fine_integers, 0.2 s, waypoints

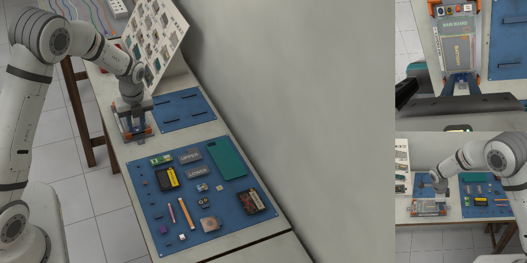R 447 349 32, 0 -1 -100, 100 4 0, 29. Camera 291 -598 965, 26 66 -71, 94 -35 2
44655,34925,3185,21796,22607,-114,2904

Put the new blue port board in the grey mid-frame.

44634,34920,3176,21776,22592,-77,4404
